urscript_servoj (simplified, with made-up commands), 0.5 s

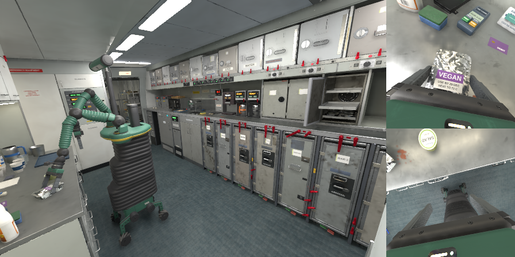R joints -23 23 14 115 -8 43 42, 381 23 1122, 0 0 -100, 0 -100 0, 110. L joints -8 62 -18 98 13 -10 19, 623 325 949, 49 28 -82, 49 -87 -1, 110. Torso joints 816. Base. Camera 378 1701 1557, -60 -76 -26, -77 63 -7
right: servoj([-0.3943, 0.3997, 0.2460, 2.0106, -0.1419, 0.7467, 0.7259])
right: rq_move(0)
left: servoj([-0.1317, 1.0813, -0.3174, 1.7175, 0.2330, -0.1668, 0.3277])
left: rq_move(0)
set_torso([0.816])
set_base([0.000, 0.000, 0.0000])

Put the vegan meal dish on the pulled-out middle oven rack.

right: servoj([-0.3943, 0.4010, 0.2459, 2.0090, -0.1418, 0.7479, 0.7257])
left: servoj([-0.1213, 1.0988, -0.3110, 1.7019, 0.2310, -0.1790, 0.3286])
left: rq_move(7)
